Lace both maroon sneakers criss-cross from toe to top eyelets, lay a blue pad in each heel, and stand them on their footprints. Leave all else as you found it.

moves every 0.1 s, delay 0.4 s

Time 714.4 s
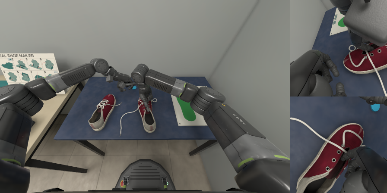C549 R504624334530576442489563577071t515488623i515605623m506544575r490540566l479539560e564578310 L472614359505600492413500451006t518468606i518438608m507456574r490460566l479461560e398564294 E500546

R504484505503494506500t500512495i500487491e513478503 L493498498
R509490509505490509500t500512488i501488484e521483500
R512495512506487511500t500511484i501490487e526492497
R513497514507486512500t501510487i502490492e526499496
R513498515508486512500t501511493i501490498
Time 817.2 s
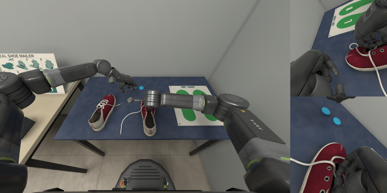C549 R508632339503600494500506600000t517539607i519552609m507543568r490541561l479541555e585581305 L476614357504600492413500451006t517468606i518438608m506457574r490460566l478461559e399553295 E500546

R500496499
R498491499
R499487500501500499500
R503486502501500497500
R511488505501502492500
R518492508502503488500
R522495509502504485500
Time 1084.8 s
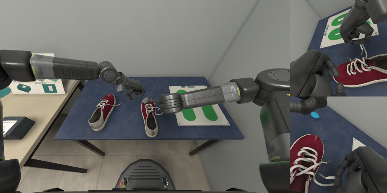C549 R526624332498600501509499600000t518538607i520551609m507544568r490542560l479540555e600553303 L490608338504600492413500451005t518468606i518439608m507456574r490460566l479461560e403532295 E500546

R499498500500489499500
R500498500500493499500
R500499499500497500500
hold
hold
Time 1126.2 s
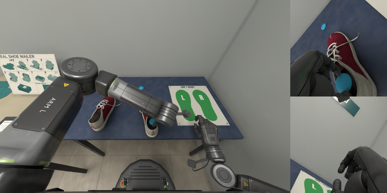C549 R568620310499555584498416554005t518532607i518561608m506543574r490540566l479539559e634585222 L513626313485598487514489402022t515480624i515430625m506456566r490459559l478459554e450551312 E500546

L499499501
L499499502
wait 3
L498509499
L496519498501501501500
L496522497e503510501
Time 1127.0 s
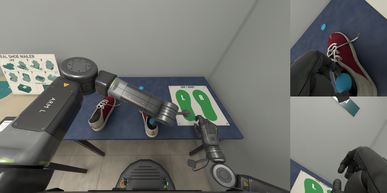C549 R568620310499554584499416554005t518532607i518561608m506543574r490540566l479539559e634585222 L513625314485598487514489402022t515480624i515430625m506456566r490459559l478459554e450550312 E500546

R499499500 L497518499e504509500
L497515500e501507500
L496514500
L496514499
L496512500t501495500i500503500r500499500
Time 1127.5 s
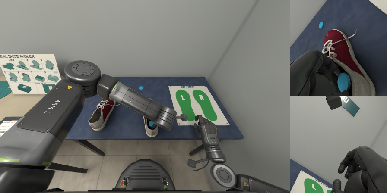C549 R568619310499554584499416554005t518532607i518561608m506543574r490540566l479539559e634585222 L512632313484598488513490401022t515480624i515430625m506456566r490459559l478459554e451553312 E500546

L497508500t500498500i500501500r500499500
Lt500501500i500499500r500501500
Lt500502500i500499500r500501500
Lt500502500i500498500
Lt500503500i500496500
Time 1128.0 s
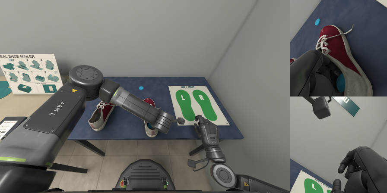C549 R568620310499554584499416554005t518532607i518561608m506543574r490540566l479539559e634585222 L510639313484598488513490401022t515480624i515430625m506456566r490459559l478459554e451557312 E500546

Lt500503500r500499500
Lt500504500i500495500
Lt500505499i500494500
hold
Lt500506499i499492500
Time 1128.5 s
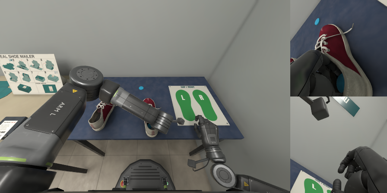C549 R568620310499554584499416554005t518532607i518561608m506543574r490540566l479539559e634585222 L510639313484598488513490401023t515481625i516430625m506456566r490460559l478459554e451558312 E500546

Lt501507500r499500500
Li499494500
hold
Lt501505500i500498500r500499501
Lt501505500
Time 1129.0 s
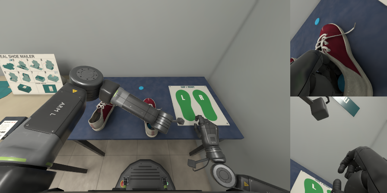C549 R568620310499554584499416554005t518532607i518561608m506543574r490540566l479539559e634585222 L510639313483598488513490401026t514482624i515425625m506456566r490459559l478459554e451558312 E500546

Li500500501
Lt501502501i500499501m500500508r500500508l501502506
Lt500496500i500503500r500500507l501502505
Lt501493500i501506500m500500504r500500503l501501502
L499498501t501496499i501505499m500499498r500499498l500499498
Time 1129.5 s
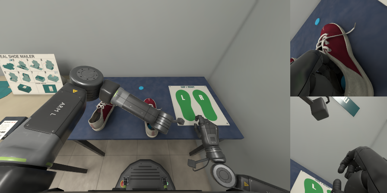C549 R568620310499554584499416554005t518532607i518561608m506543574r490540566l479539559e634585222 L510639313483598488513490401030t515485624i515423625m506456566r490459559l478459554e451558312 E500546

L501489501499499499500t501499500i500501500
L503477502t500502500i499498500m500500501r500500501l500500501
L503468501t500505501i499494501m500500505r500501503l501501503
L502467502i500496500e499479500
L501478502r500500502l500500502e499484500
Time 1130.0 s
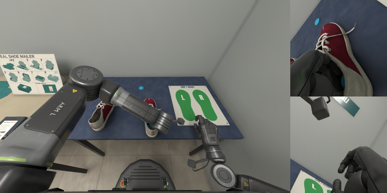C549 R568620310499554584499416554005t518532607i518561608m506543574r490540566l479539559e634585222 L511639313483598488513490401021t515478624i516428625m506457570r490459563l479460557e451558312 E500546

L500491501t500501500
hold
hold
L500485502500502500500t500502500i500498500
L499471508500504500500t500507500i500494500
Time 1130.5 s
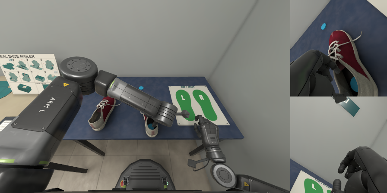C549 R568619310499554584499416554005t518532607i518561608m506543574r490540566l479539559e634585222 L512626313484598487514489402028t515483625i515423625m506457574r490460566l479461560e450550312 E500546

L492471524500504500500i500494500
L485481541
L481490552500501499500e476491498
L482494555501501499500
L484500554502503499500
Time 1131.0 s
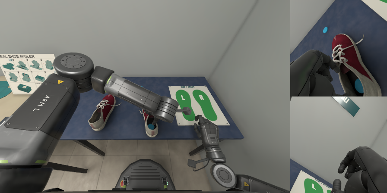C549 R568620310499554584499416554005t518532607i518561608m506543574r490540566l479539559e634585222 L512619315484598488511489401034t515487625i515420625m506457574r490460566l478461560e448547312 E500546

L486505554503504499500
L487508554503504499500
L488509554503504499500e498509501
L488510554503504499500e501509501
L488510554504504499500e502512501
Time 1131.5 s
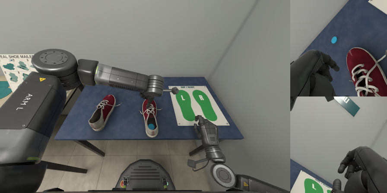C549 R568620310499555584499416554005t518532607i518561608m506543574r490540566l479539559e634585222 L504616341484598489507490401038t515490625i515417625m506457574r490460566l478461560e438544311 E500546

L489510553504504499500e505514501
L489511552504505499500e510515502
L490510551504505499500e514517502
L491509546503504498500e515517501
L493506534502502498500
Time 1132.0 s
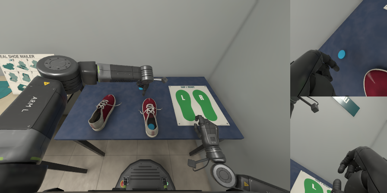C549 R568620310499555584499416554005t518532607i518561608m506543574r490540566l479539559e634585222 L497621368485599495500495400038t515490625i515417625m506457574r490460566l478461560e436549311 E500546

L495504523502502499500
L498501511
hold
L500499500
hold
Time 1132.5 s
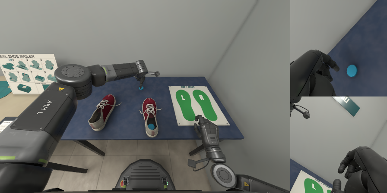C549 R568620309499555584499416555005t518532607i518561608m506543574r490540566l479539559e634585222 L492625390486599500494499400038t515490625i515417625m506457574r490460566l478461560e442556312 E500546

hold
Re498502495
Re494507484
Re489512473
Re485515468
Re481517465
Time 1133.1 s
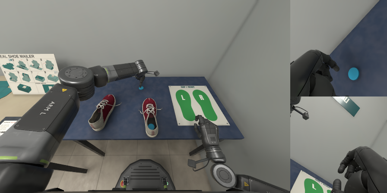C549 R568620310499555584499416554005t518532607i518561608m506543574r490540566l479539559e634585222 L492626392486599501493500400038t515490625i515417625m506457574r490460566l478461560e444558312 E500546

Re477518464
Re473519464
Re469520464
Re465520466
Re461520468
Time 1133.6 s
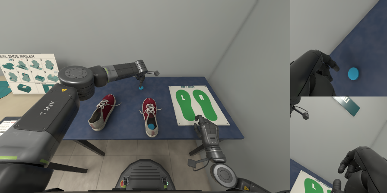C549 R568619309499555584499416555005t518532607i518561608m506543574r490540566l479539559e628591209 L492626392486599501493500400038t515490625i515417625m506457574r490460566l478461560e444558312 E500546

Re458520471
R499499500e455520474
Re452520478
Re450519482
Re448518486
